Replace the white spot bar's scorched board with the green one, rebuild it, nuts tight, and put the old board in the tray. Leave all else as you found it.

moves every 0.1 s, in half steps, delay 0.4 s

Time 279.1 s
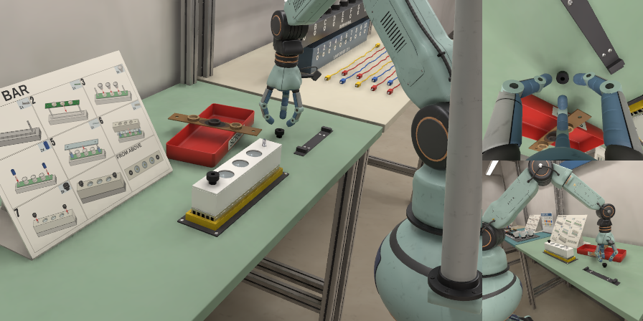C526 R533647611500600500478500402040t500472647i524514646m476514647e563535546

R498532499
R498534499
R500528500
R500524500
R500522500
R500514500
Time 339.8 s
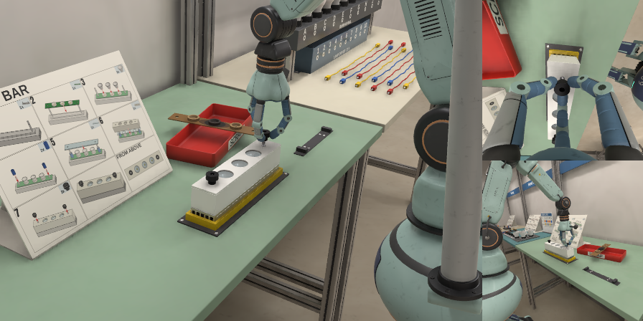C526 R519633552500600500557500418019t500482646i516508646m485508646e569512509

R500510500
R500510500
R500508500
hold
hold
R500502500500546500500
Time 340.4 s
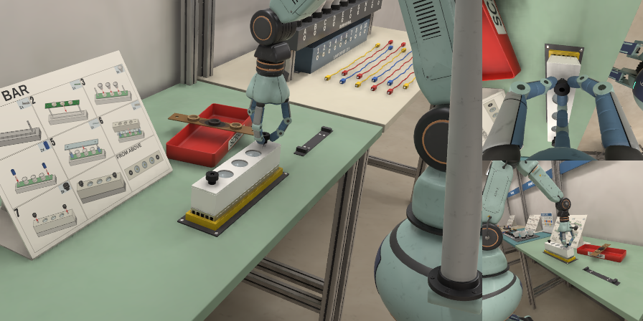C526 R519634552500600500557500418019t500482646i516508646m485508646e568513509

R500502500500592500500
R502500501500608500500
R502502501499610502500
R502502501499612502500
R502500501500612500500i489491494m513489492
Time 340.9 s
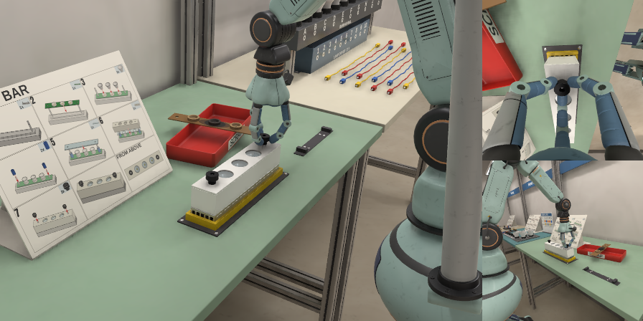C526 R519635551500600500537501407019t500482646i516508646m485508646e568513510

R502502501498612499500
R502502501500610500500
R503500500500610500500
R503502500499610502500
R503502500499612502500
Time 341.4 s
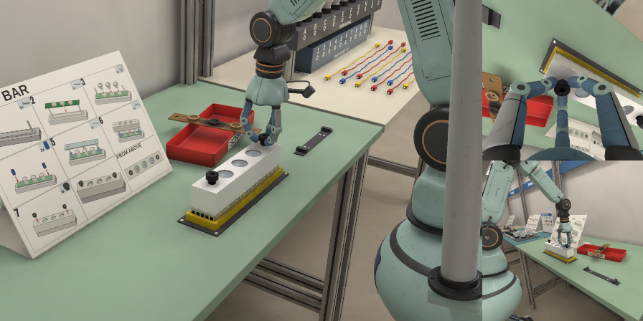C526 R519635551500600500439500421019t500482646i516508646m484508646e568513510

R503500500500610500500
R503502500500612500500
R503502500499612502500
R503502500499610502500
R501502498500610500500
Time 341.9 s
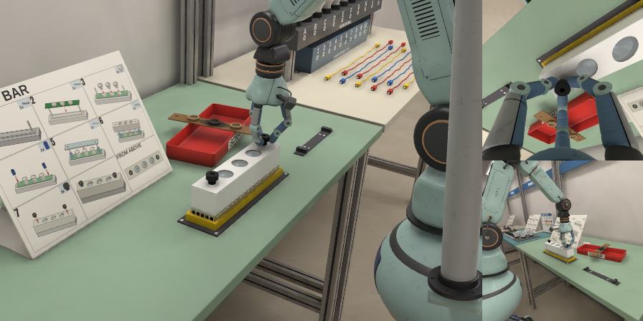C526 R519635552500600500401500511019t500482646i516508646m485509646e568513510

R501502498500612500500
R501502498499612502500i487492493
R501502498499612502500
R501502498500612500500
R501502498500610500500
